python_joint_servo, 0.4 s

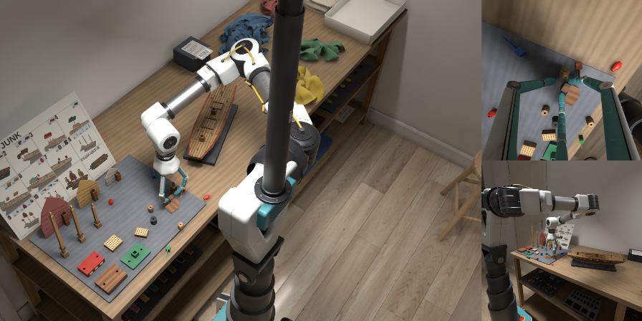R joints 94 39 -111 111 -96 71 81, 421 -93 30, 0 0 -100, -99 14 0, 32, tips 0 -22 200, 19 11 200, -19 11 200. Torso joints 355. Base. Camera -383 713 1524, 36 -55 -76, -81 -59 5
arm.servo_j([1.644, 0.673, -1.945, 1.931, -1.676, 1.235, 1.413])
arm.gripper.move(0.032)
arm.move_thumb(0.000, -0.022, 0.200)
arm.move_index(0.019, 0.011, 0.200)
arm.move_middle(-0.019, 0.011, 0.200)
torso.move(0.355)
base.move(0.000, 0.000, 0.000)

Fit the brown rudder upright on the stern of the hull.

arm.servo_j([1.633, 0.671, -1.950, 1.926, -1.689, 1.226, 1.415])
arm.gripper.move(0.027)
arm.move_thumb(0.000, -0.018, 0.200)
arm.move_index(0.016, 0.009, 0.200)
arm.move_middle(-0.016, 0.009, 0.200)
